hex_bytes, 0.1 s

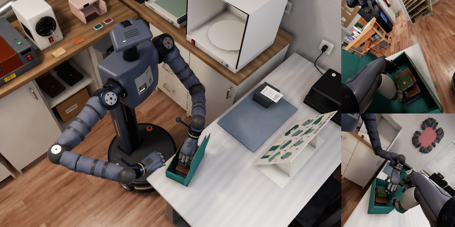R -78 1365 663, 31 91 28, 69 -42 59, 17, tips 15 24 125, 15 69 125, 6 43 75, -10 40 66, -22 39 59. L 57 1516 773, 0 100 0, 47 0 88, 71, tips 15 -4 125, 21 -89 126, 4 -89 125, -13 -90 122, -27 -91 108. Base. Camera 2418, -1 82 57, 100 1 0

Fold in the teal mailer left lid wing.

800800800800800800D2780080080080080080080080080080080080080080080080B8617AE80080080046F7FF7E28008008148007FF8208007FF81F8017FF82D807800800800
